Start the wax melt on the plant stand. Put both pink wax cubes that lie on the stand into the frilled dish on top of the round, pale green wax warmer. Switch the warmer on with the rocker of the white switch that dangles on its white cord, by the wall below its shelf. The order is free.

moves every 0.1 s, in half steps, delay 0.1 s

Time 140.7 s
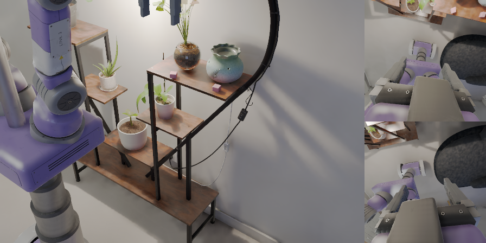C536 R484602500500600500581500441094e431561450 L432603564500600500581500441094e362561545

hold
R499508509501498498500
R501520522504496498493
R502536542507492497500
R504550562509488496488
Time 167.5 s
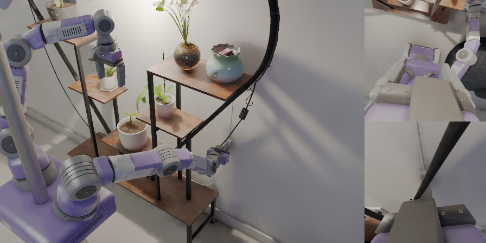C536 R549803606545524586588500453000e483740515 L432687564500600500581500441094e361645545

R463492446
R460484432
R457474418500500500523
R455466410
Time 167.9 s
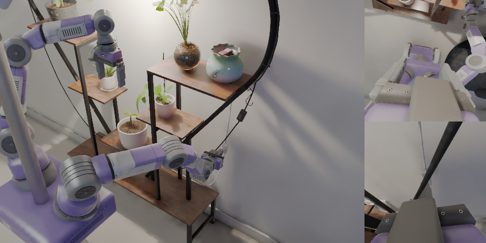C536 R540800593546525585588500453000e490724507 L432687564500600500581500441094e361645545

R455466410500500500540
R457468418500500500540
R462474429500500500540
R472482447500498500540
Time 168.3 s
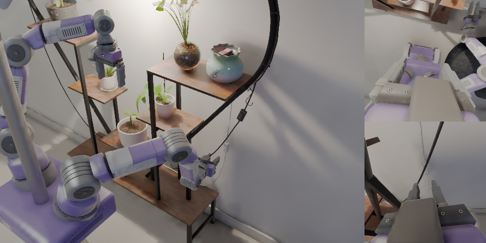C536 R531793575546525585588500452048e492710498 L432687564500600500581500441094e361645545

R484488466500498500540
R492494486500500500532
hold
hold
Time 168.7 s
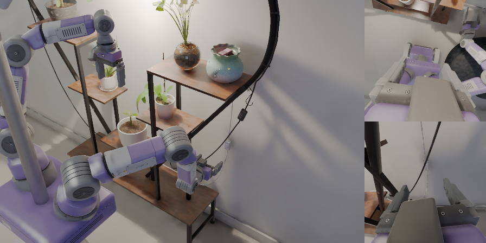C536 R529792571546525585588500453094e493707496 L432687564500600500581500441094e361645545

hold
hold
hold
hold
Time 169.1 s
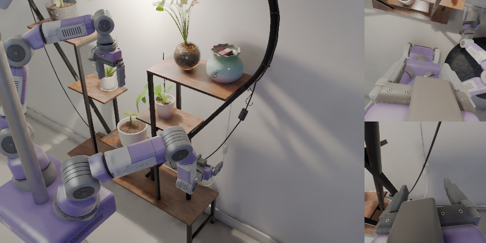C536 R529792571546525585588500453094e493707496 L432687564500600500581500441094e361645545

hold
hold
hold
hold
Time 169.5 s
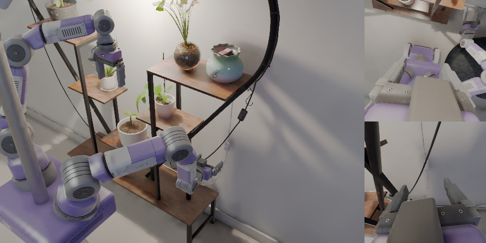C536 R529792571546525585588500453094e493707496 L432687564500600500581500441094e361645545

hold
hold
hold
hold
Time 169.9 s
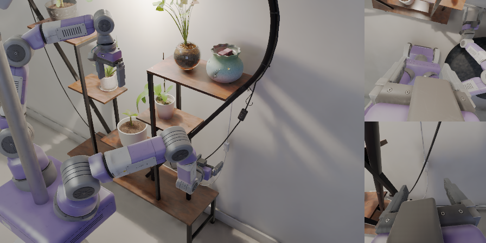C536 R529792571546525585588500453094e493707496 L432687564500600500581500441094e361645545

hold
hold
hold
hold
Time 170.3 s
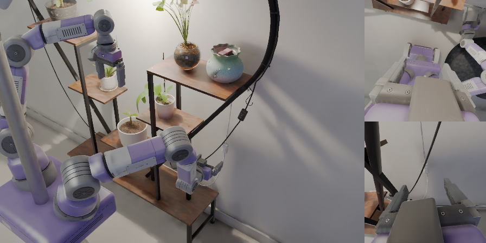C536 R529792571546525585588500453094e493707496 L432687564500600500581500441094e361645545

hold
hold
hold
hold
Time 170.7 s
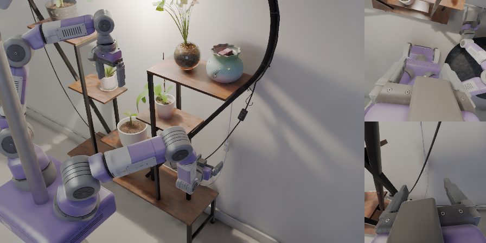C536 R529792571546525585588500453094e493707496 L432687564500600500581500441094e361645545

done
